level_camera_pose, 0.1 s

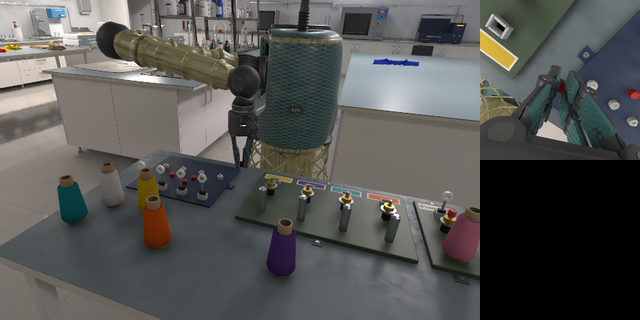R 14 382 810, 0 100 0, -100 0 -8, 11. Camera 455, 1 43 90, 100 -3 0
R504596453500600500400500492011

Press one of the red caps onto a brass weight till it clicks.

R511591444500600500400500492000
